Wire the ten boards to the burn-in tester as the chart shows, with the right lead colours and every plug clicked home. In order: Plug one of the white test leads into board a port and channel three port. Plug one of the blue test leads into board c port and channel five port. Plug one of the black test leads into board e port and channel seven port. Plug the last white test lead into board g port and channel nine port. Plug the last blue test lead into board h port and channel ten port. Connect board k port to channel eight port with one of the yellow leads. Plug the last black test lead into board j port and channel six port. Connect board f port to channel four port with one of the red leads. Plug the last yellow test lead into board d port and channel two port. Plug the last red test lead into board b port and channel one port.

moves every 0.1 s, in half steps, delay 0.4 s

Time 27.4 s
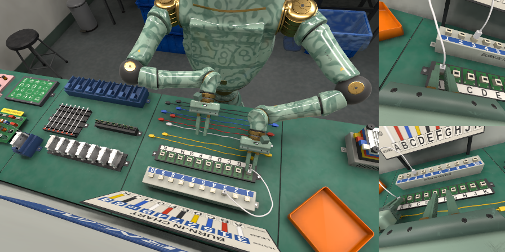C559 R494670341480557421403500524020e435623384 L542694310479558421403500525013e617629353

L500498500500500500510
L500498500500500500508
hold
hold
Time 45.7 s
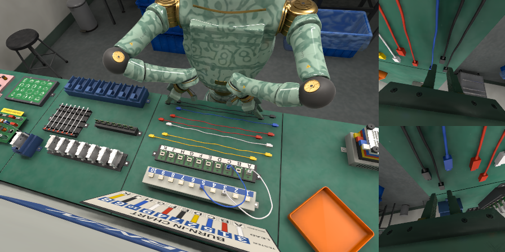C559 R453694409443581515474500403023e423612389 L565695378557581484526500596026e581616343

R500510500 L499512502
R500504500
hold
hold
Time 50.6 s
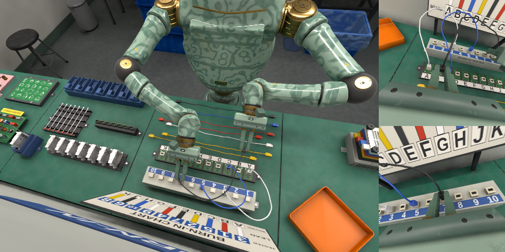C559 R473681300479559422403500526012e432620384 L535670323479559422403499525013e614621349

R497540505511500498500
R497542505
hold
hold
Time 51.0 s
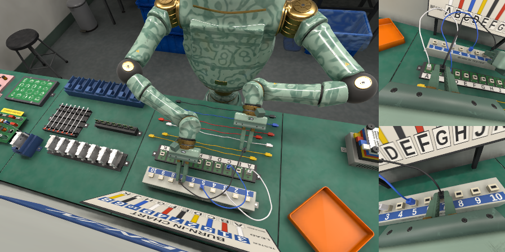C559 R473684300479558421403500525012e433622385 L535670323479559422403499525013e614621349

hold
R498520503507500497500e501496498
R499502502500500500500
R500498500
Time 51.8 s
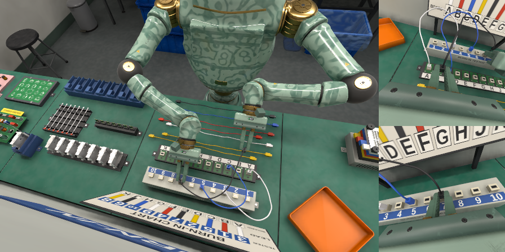C559 R473684300479557421403499525012e433622384 L535670323479559422403499525013e614621349

R501496506
R506488523
R511480547
R521478578e476492513
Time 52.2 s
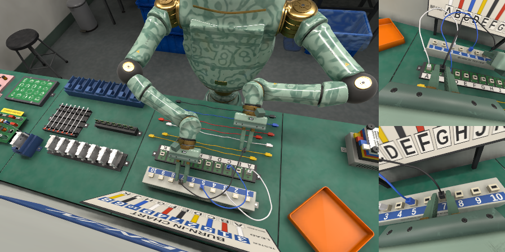C559 R473683300479557421403499525020e433622384 L535670323479559422403499525013e614621349

R527480602e475496514
R529482613e480508515
R525486615e481520516 L496502502
R507486615e477522523 L478506507
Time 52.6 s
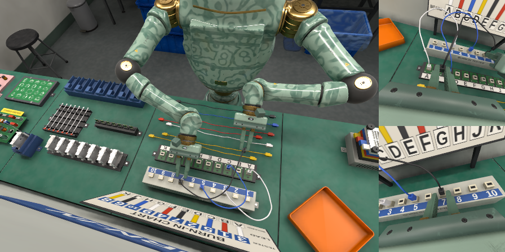C559 R475681305479557421403499525020e430622386 L535670323479559422403499525013e614621350

R485486612502502501500e465518532 L458512512
R446482587e441496549 L429518518
R416478561e419474568 L406528522
R399478539e415460580 L395540517
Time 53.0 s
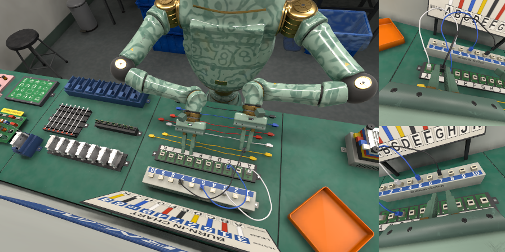C559 R480677332480557421403499525020e423624391 L534671323479559422403499525013e612622349

R402482524e423458585 L399548505
R429486514499500502500e447468568 L423550488500502500500
R460490509 L451548476
R482496505 L475540473
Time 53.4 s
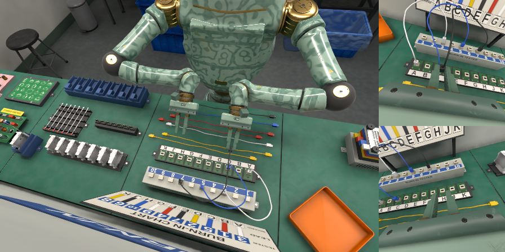C559 R468672348479558421403499525020e408620404 L517676327480559422403500525013e592630346

L489528478
R497498500 L498514486
hold
hold
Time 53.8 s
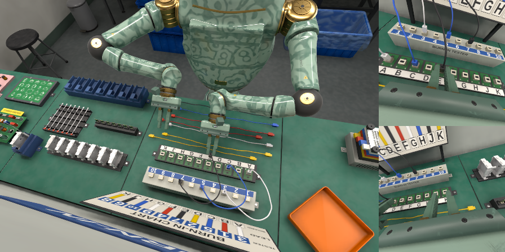C559 R454670351479557421403499525020e400615415 L503686324480559422403500525013e580634348

L500498500
L500500500
L501506498
R502500501 L503512500
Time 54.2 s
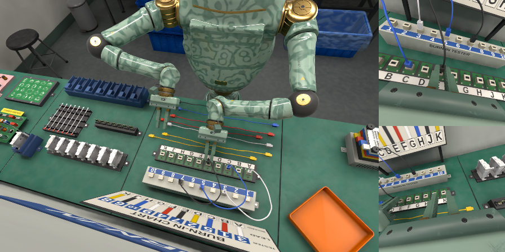C559 R454669351479557421403499525020e400615415 L502689321479559422403500526013e580634348

L503514500
L502516501
L500520503
L500524503503500500500e493504503
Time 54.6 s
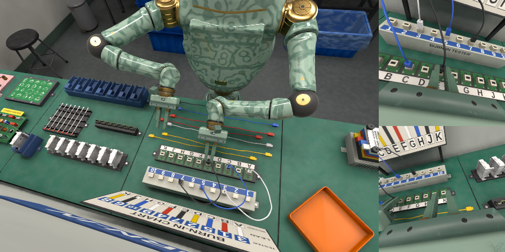C559 R454670351479557421403499525020e400615415 L502690321479559422403500526013e580635348

L505532503508500496500e494502501
L507534505511500495500e497504500
L507536505
hold
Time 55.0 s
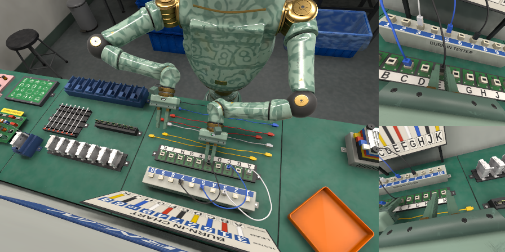C559 R454669351479557421403499525020e400615415 L502693321479558421403500526013e579636349

L507538505
hold
L507534505
L503518502507500497500
L502502501501500498500
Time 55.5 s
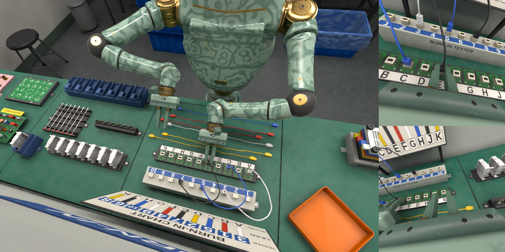C559 R454669352479557421403499525020e400615415 L502694321479558421403501526013e579636348

L502498501500500500500
L502498501500500500510
L502498501500500500508
hold
hold
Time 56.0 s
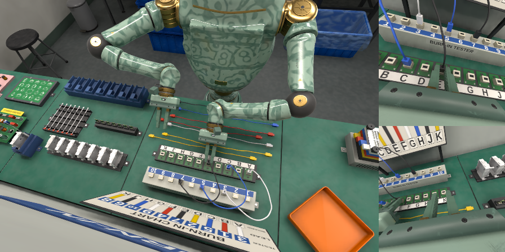C559 R454670351479557421403499525020e400615415 L502694321479558421403501526013e579637348

L500496503
R500502503506496502500 L509486519
R501504508514490508500 L519474535e517496497
R501504516526478516500 L532468542503504495500e526488494
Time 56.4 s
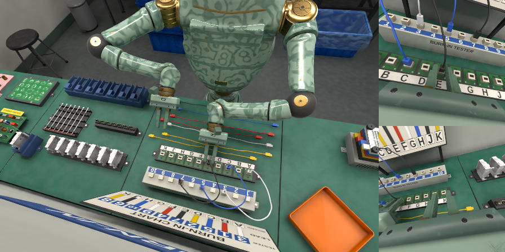C559 R454669351479557421403499525020e400615415 L502694321479558421403501526021e579637349

R502504521538468522500 L540468540506510487500e535480492
R503502524544466524500 L549472534513520475500e541460487
R503504527543468523500 L554476528519528462500
R504506529542468524500 L559480524524534456500
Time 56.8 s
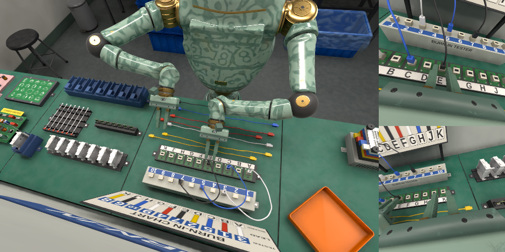C559 R454670352480561423403495522020e400613415 L504691325479558421403501526021e581636348

R504506529540470523505 L563480522525536454505
R505508528540470523500 L572482519525536454500
R503510527540470523500 L579484516528536453500
R503512527540470520500 L583486514528536453500
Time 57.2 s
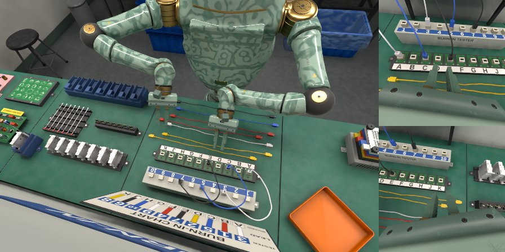C559 R454671357485579440403476494020e399603415 L514685332480568430409514540021e590628346

R503514524540470520500 L587488512526536452500
R503518524540470523500 L588492510526536452500
R504520522540470523500 L584496510526536452500
R504520522538470522500 L578500508526536452500
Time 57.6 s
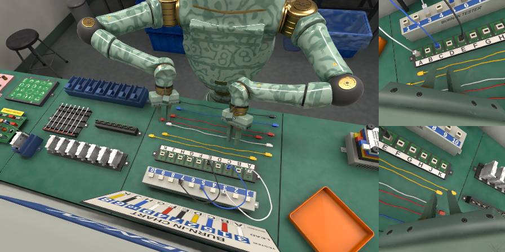C559 R455673363481591462413467463025e403596410 L529681337489585449432531566026e601615345

R502522521538470522500 L570506505526536452500
R501526520540470523500 L561512506526536452500
R503528517540470523500 L554516506526536452500
R503530517538470522500 L545522505526536452500
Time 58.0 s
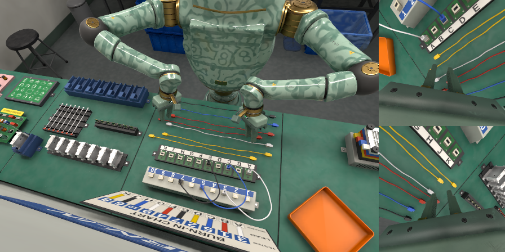C559 R455677368472595485430469435025e411592402 L547679339508594467464534587026e610607347

R502532514537470521500 L538528505525534454500
R501538513530476516500 L529538503521530463500
R502542511524482512500 L525546503516524470500
R501538508513490506500 L516544501510514482500
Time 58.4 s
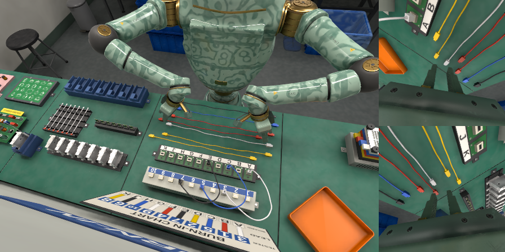C559 R456683372456589507455484412025e425595389 L562682341537591480504519598026e606604345

R500530503 L506534502
R499516502 L500518503
R500506503 L500506503
hold
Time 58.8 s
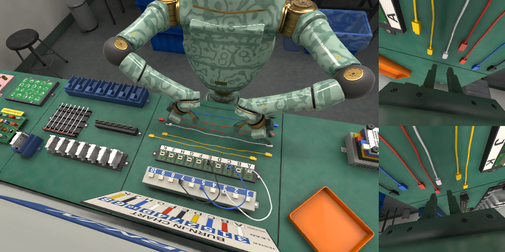C559 R456690375445582516470499405025e432600383 L567690341555582484526502597026e600608344

hold
R497508500499500502494 L500508500498496499494
R493518503 L502520501498492499500
R495526504 L502526501
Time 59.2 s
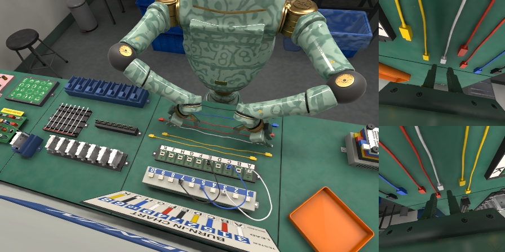C559 R456694375444581517472500404025e433604383 L568694341556581484528500596026e598612344

R499526502 L500524500
R500518500 L499518502
R502510501 L499512502
hold
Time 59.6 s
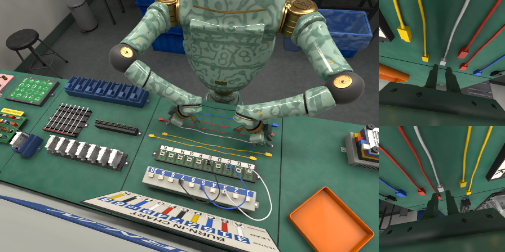C559 R455696375443581516472500404019e434605382 L568697341557581485525500597020e598614344

R500500500
hold
hold
hold
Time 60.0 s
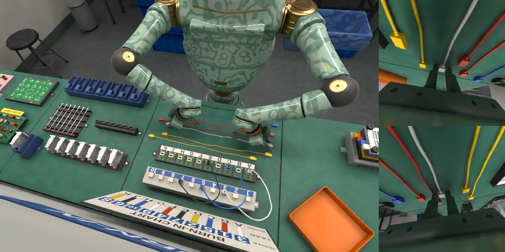C559 R455701375443581517472500404019e434609382 L568701341557581485525500597020e597617344

R500500500500500500480 L502498501500498500480
hold
L500500500
hold
R503488500497502498500 L496488502499500502500
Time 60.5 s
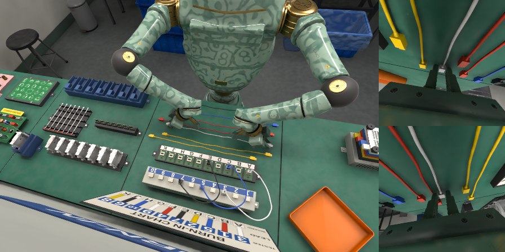C559 R455701375443581517472500404019e434609382 L568701341557581485524500597020e597617344

R510468497493504495500 L489466502495496507500
R516448491484514491500 L479446502490486518500
R518432485468526483500 L470432501483474532500
R515432481458534476500 L465430498476466542500
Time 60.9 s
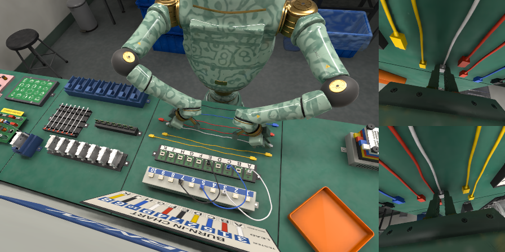C559 R455700375444581516471499404012e434608382 L568700341557581485524501597013e597616344

R513440478453538472500 L459438496472462547500e554470513
R510452475453538472500 L457450495474462548500
R508458471453538472500 L457454492474462548500
R507466469454538475500e450496543 L452460491472462547500
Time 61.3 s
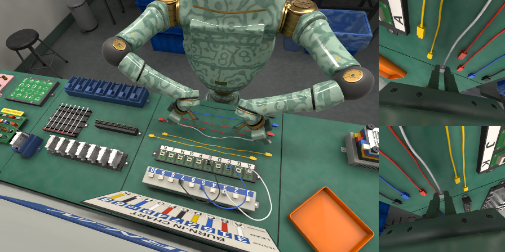C559 R459687372456590506455484412012e426596387 L562687341541589483505517598013e604606345

R506472467454538475500 L447466492472464547500
R505480465453538472500 L442472492474464548500
R503488461453536472500 L439480489474462548500
R501494460452536474500 L435484489471462548500
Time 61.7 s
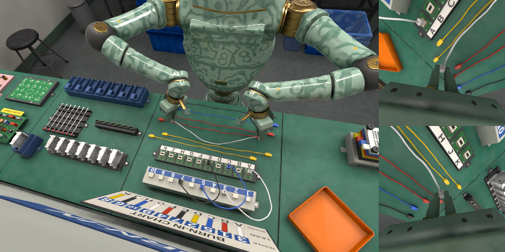C559 R461679367472595486431470435012e417592395 L554678340518595474473530591013e611603347

R500498458452538474500 L435488489471462548500
R500502458452538474500 L438492491471462548500
R499504460452538474500 L444494493473464549500
R499504460452536474500 L448494491474464548500
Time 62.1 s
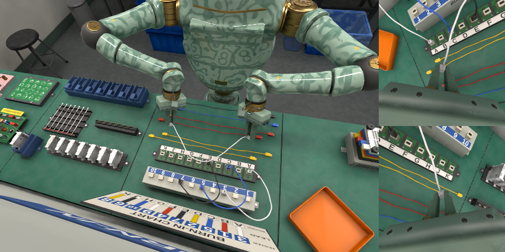C559 R462675359483590460410469469012e409595402 L541672337495590456438532572013e612604348

R498504457452536474500 L451496490472462547500
R494506439460530480500e514550488 L449496489476470537500
R488508409476518488500e523522474 L444496483486482524500
R481508387489508495500e527500468 L454498478495492511500
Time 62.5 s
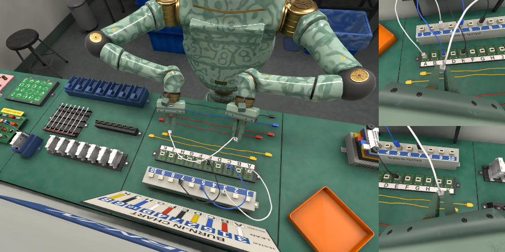C559 R462676349484574435402483505012e407605405 L528671335481574435412517545013e605611345

R473506381e526490470 L476498478
R472504393500498500500e524488473 L493498485
R477502411e524492476 L500498493
R483502434e522496479 L501500498
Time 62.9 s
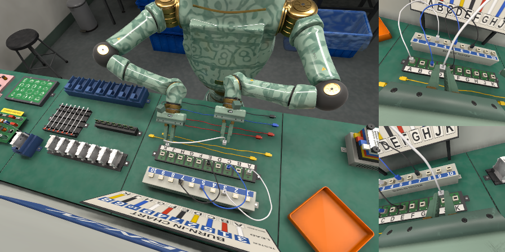C559 R460677333479559422403500526012e409615402 L516670331479559422403500526013e592621344

R487500452 L500500500
R493500471
R498500489
hold
